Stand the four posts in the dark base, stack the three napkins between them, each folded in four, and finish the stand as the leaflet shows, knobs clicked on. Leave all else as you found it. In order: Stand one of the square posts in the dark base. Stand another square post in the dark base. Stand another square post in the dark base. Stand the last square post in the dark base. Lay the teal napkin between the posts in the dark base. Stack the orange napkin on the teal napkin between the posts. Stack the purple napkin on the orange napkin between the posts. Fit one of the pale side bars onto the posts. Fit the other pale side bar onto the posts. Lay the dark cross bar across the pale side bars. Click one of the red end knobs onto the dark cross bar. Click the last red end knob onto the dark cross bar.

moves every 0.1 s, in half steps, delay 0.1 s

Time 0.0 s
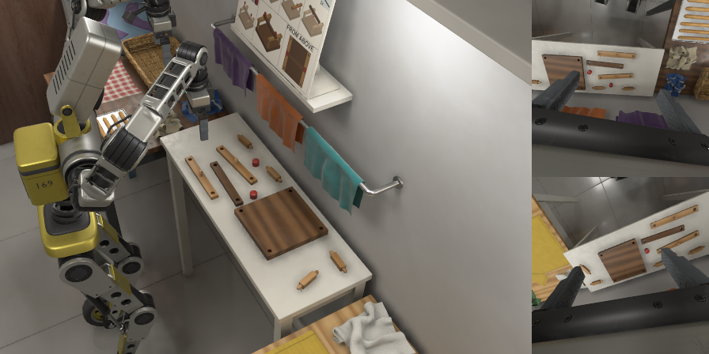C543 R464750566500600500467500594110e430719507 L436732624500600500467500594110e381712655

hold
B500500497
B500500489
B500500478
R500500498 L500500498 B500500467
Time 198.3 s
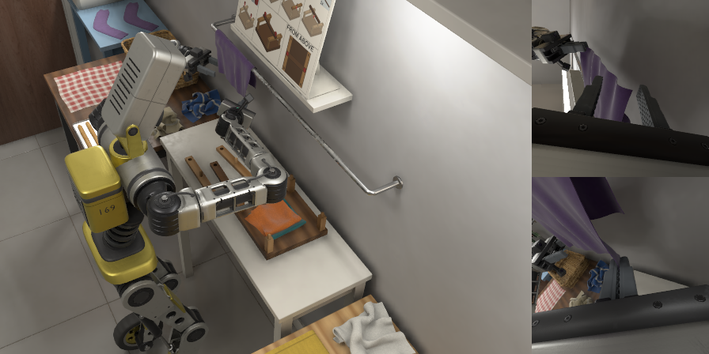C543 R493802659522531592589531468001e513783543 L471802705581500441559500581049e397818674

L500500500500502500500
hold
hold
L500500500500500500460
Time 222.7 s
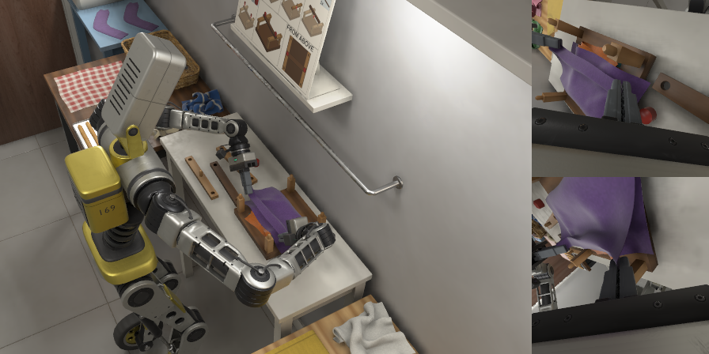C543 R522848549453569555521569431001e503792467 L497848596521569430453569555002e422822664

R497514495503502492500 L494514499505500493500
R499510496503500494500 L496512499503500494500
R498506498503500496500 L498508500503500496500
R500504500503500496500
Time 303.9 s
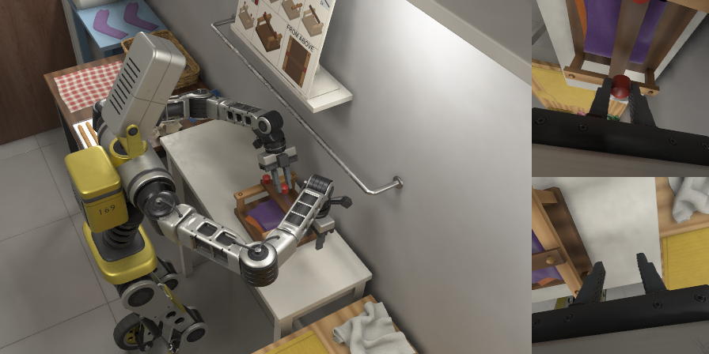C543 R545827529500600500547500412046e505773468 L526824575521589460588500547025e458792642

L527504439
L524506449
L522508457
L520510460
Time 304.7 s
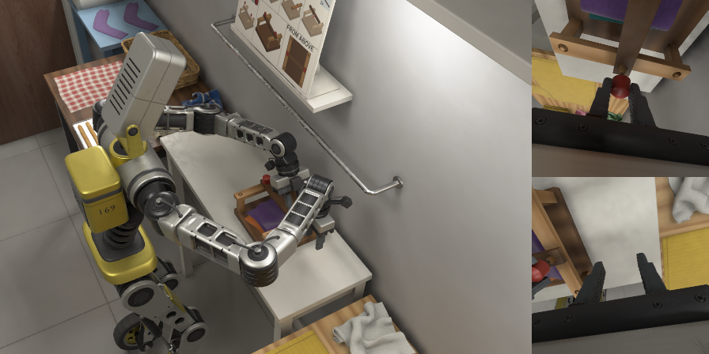C543 R545827529500600500547500412046e505773468 L535828556521589460588500547025e465790620

L500512500
L500508500
L500504500
hold
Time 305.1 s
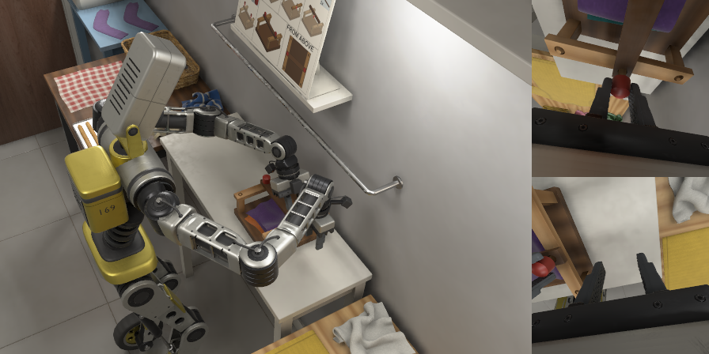C543 R545827529500600500547500412046e505773468 L535830556522589460588500547025e465791620

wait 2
L500502500
L500506502
L500508502
L500508500
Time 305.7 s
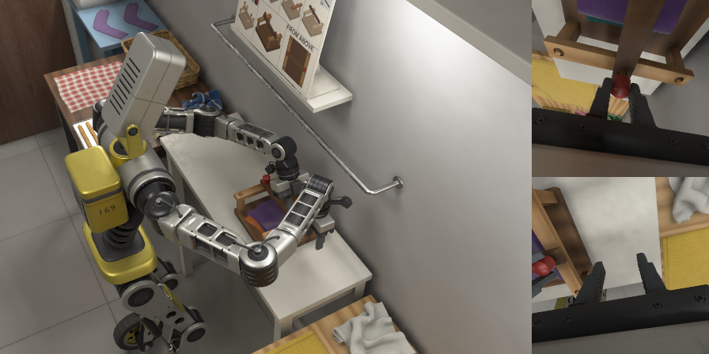C543 R545827529500600500547500411046e505773468 L535831556522589460588500547025e465792620

L500506500
L500506500
L500508500
L500508500
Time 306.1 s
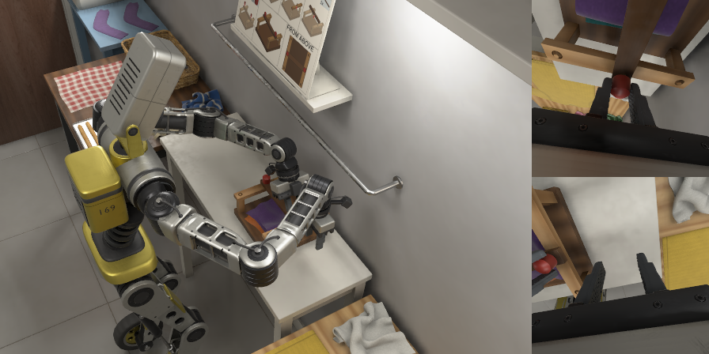C543 R545827529500600500547500411046e505773468 L535832556522589460588500547025e465792620

L500506500
L500504500
L500504500
L500504500
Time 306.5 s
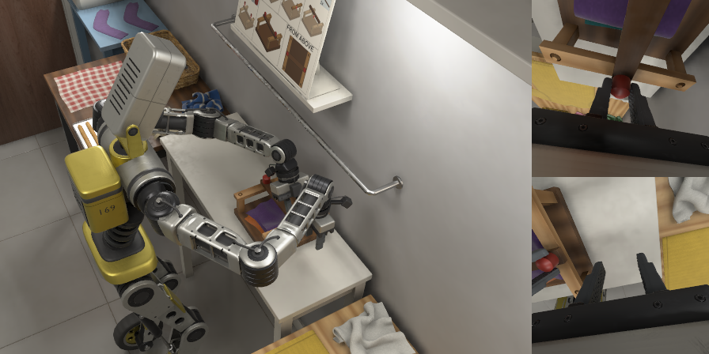C543 R545827529500600500547500411046e505773468 L535834556522589460588500547025e464793620

L500506500
L500508500
L500510500
L500512500
L500514500
L500516500
L500518502
L500520502
L500520500
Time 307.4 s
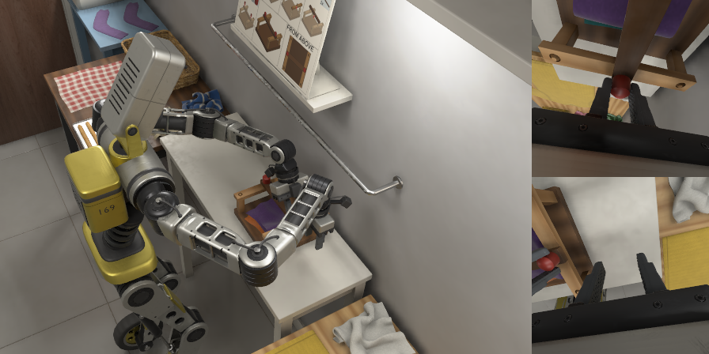C543 R544827529500600500547500412046e505773468 L535834556522589459588499547025e464794620

L500522500
hold
L500524502
L500526502
hold
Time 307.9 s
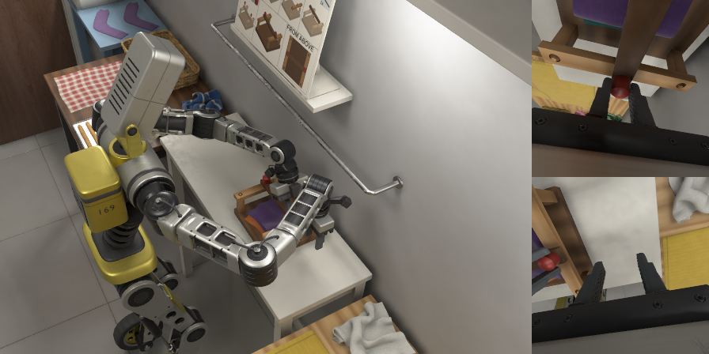C543 R544826529500600500547500412046e505773468 L535834556523588459588499547025e464794620

L500526502
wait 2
L500522502
L500516502
L500512502
L500506502
L500504502
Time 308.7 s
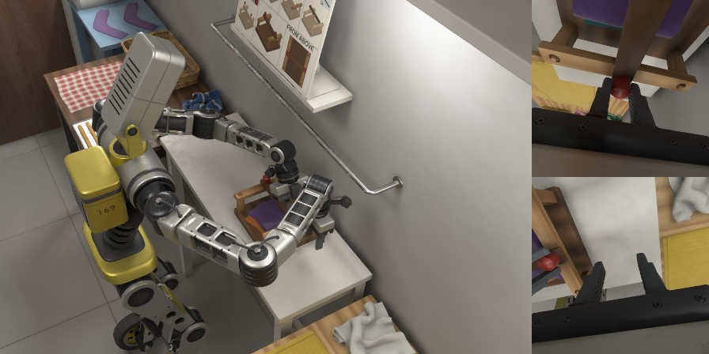C543 R545827529500600500547500411046e505774468 L535834556522588459588500547025e464794620

L500500502
L500498502
hold
L500496500
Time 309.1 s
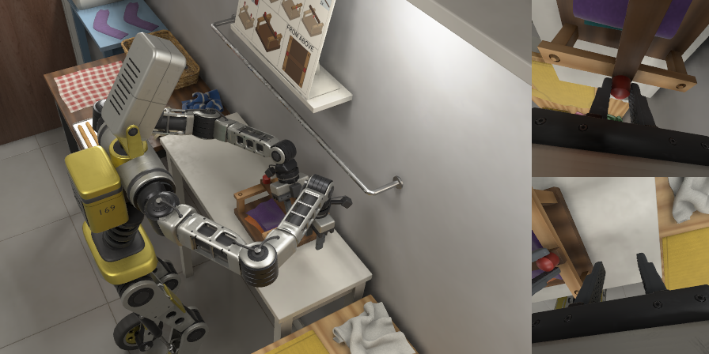C543 R545827529500600500547500411046e505774468 L535834556522589460588500547025e464794620

L500494500
hold
hold
hold
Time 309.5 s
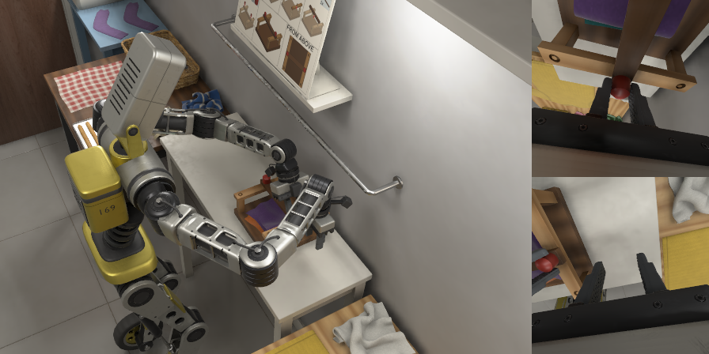C543 R545827529500600500547500412046e505773468 L535833556522589460588500547025e464793620

L498502500
L498506500
L500508500
L500506500
hold
